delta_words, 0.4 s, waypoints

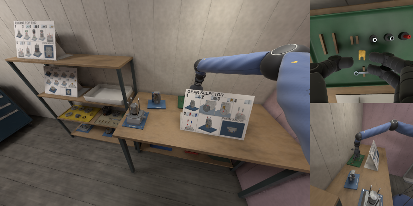R 357 597 789, -3 100 2, 94 3 -34, 30, tips 0 -28 158, 15 24 160, -15 24 160. Base. Camera 1452, 0 62 79, 100 0 0

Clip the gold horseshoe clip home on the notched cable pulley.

R right 1 down 1 tipnear 1 cw 1 tipright 1 close 3t500502500i500497499m500497499 B500501500
